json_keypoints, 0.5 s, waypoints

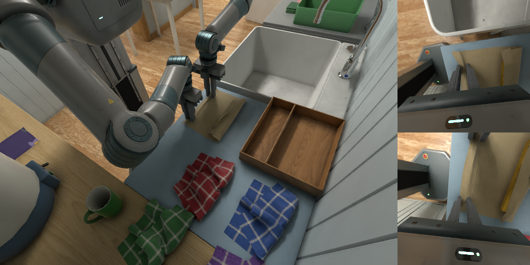R 328 3 13, 0 0 -100, 100 -3 0, 17. L 340 166 13, 0 0 -100, 100 -3 0, 17. Base. Camera 713 -423 669, -38 46 -81, 85 52 -11
{"right": {"points": [328.4, 2.3, 133.2, 309.6, 3.2, 13.3, 346.8, 2.0, 13.2]}, "left": {"points": [340.9, 166.1, 133.2, 358.9, 165.7, 13.2, 321.7, 166.8, 13.3]}, "base": [0.0, 0.0, 0.000]}

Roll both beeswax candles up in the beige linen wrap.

{"right": {"points": [335.6, 3.1, 131.6, 322.0, 3.1, 11.6, 349.3, 2.2, 11.6]}, "left": {"points": [347.2, 167.1, 132.4, 360.8, 166.1, 12.5, 334.8, 167.0, 12.3]}, "base": [0.2, 0.0, 0.000]}
